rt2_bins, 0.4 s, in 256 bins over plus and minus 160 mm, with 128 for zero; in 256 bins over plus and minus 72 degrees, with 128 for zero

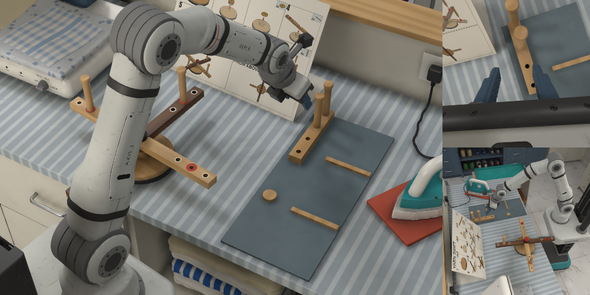R 664 -43 155, 50 -4 -87, -9 -100 -1, 46. Camera -427 -718 1261, 55 45 -70, 62 -78 -2

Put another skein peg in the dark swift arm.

0 131 121 125 128 128 128 149
